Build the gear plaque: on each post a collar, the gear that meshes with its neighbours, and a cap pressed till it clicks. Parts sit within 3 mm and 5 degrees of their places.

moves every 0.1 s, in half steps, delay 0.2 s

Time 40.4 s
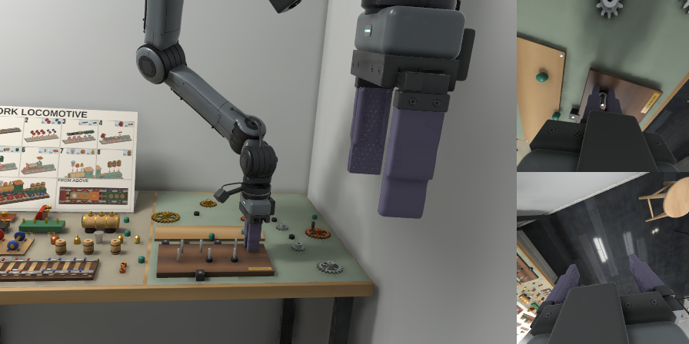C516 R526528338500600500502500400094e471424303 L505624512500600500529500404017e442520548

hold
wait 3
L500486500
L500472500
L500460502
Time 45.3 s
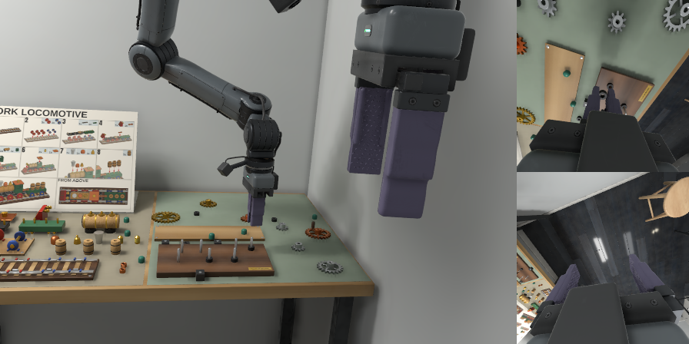C516 R525528338500600500502500400094e471424303 L502610514500600500529500404015e434516550

L486502488
hold
hold
hold
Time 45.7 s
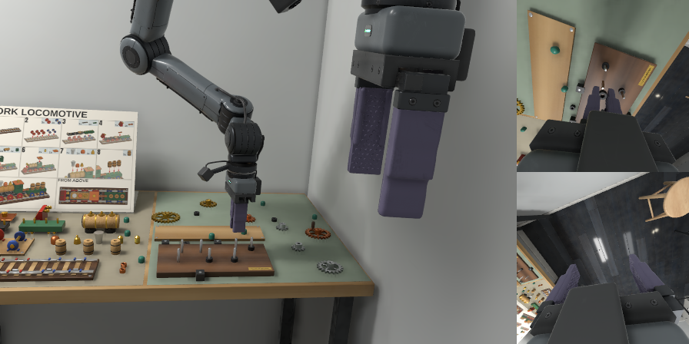C516 R525528338500600500502500400094e471424303 L496611509500600500529500404015e432515551

L500512500
L502522500
L500524502
L500522502
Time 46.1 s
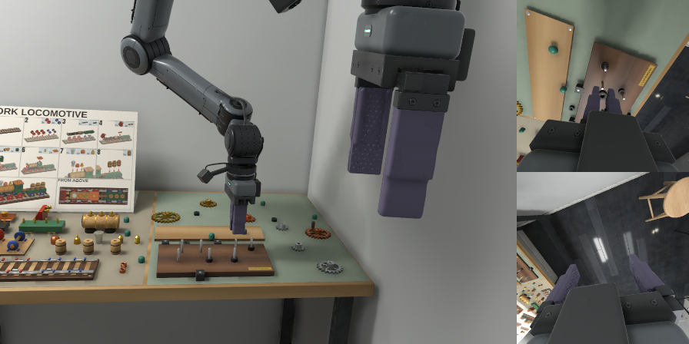C516 R526528338500600500502500400094e471424303 L496614509500600500529500404015e433515551

L500522502
L500524500
L500530500
L500532500
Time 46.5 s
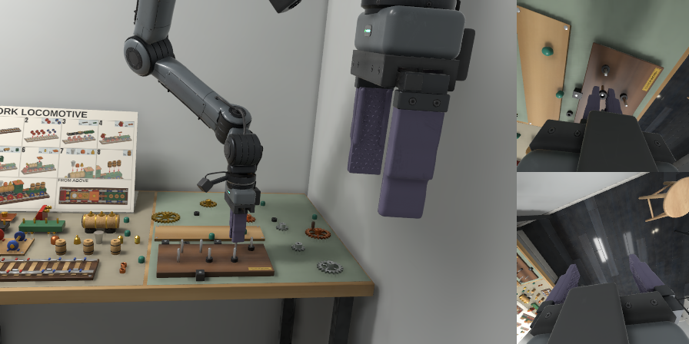C516 R526528338500600500502500400094e471424303 L496620509500600500529500404015e435516550

L502524500
L500514500500500500510
hold
hold
